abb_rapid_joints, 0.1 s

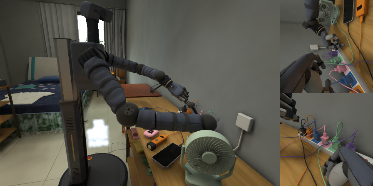R joints 36 44 -24 58 99 -71 -26, 578 -337 39, -23 57 -79, 92 38 0, 0, tips 21 44 80, 17 48 125, 6 43 75, -10 40 66, -21 35 61. L joints 74 -1 -88 81 31 -48 -3, 590 -203 161, 71 3 -70, -7 100 -3, 19, tips 16 -23 107, 17 -70 108, 7 -44 74, -10 -40 66, -22 -39 59. Torso joints 679. Base. Camera 182 -942 442, 17 95 -28, 99 -17 3
T_ROB_R: MoveAbsJ [35.6,44.0,-24.1,58.2,98.9,-71.4,-26.3], vmax, fine, tool0;
T_ROB_R: g_MoveTo 0.0;
T_ROB_R: Set_thumb [21.3,43.9,80.3];
T_ROB_R: Set_index [17.1,48.0,124.6];
T_ROB_R: Set_middle [6.5,43.3,74.6];
T_ROB_R: Set_ring [-9.9,40.2,66.3];
T_ROB_R: Set_little [-20.6,34.5,60.7];
T_ROB_L: MoveAbsJ [74.4,-0.8,-87.7,80.7,30.6,-48.3,-2.9], vmax, fine, tool0;
T_ROB_L: g_MoveTo 18.9;
T_ROB_L: Set_thumb [16.4,-23.3,106.7];
T_ROB_L: Set_index [16.9,-70.4,107.6];
T_ROB_L: Set_middle [6.6,-44.0,74.2];
T_ROB_L: Set_ring [-9.6,-40.4,66.4];
T_ROB_L: Set_little [-21.6,-39.3,59.0];
Set_torso [679.2];
Set_base [0.0,0.0,0.0];

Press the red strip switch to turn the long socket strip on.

T_ROB_R: Set_thumb [21.4,44.3,80.7];
T_ROB_R: Set_index [16.7,47.6,124.3];
T_ROB_R: Set_middle [6.6,43.2,74.5];
T_ROB_R: Set_ring [-10.1,40.2,67.2];
T_ROB_R: Set_little [-20.4,34.5,60.7];
T_ROB_L: MoveAbsJ [74.4,-0.8,-87.7,80.6,30.9,-48.2,-3.0], vmax, fine, tool0;
T_ROB_L: Set_thumb [16.4,-23.4,106.7];
T_ROB_L: Set_index [17.3,-70.7,107.3];
T_ROB_L: Set_middle [6.6,-44.1,74.3];
T_ROB_L: Set_ring [-9.6,-40.4,66.5];
T_ROB_L: Set_little [-21.5,-39.3,59.1];
